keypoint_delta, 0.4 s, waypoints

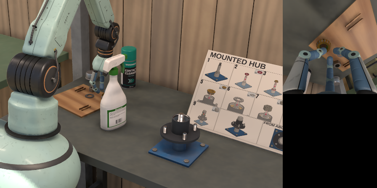R -137 802 1713, -9 100 3, -92 -9 39, 21, tips 0 -19 146, 16 10 146, -16 9 146. Base. Camera 856, 1 43 90, 100 -2 0

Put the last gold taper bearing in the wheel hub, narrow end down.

R466495514623461449550519479t500479500i519510500m481510500
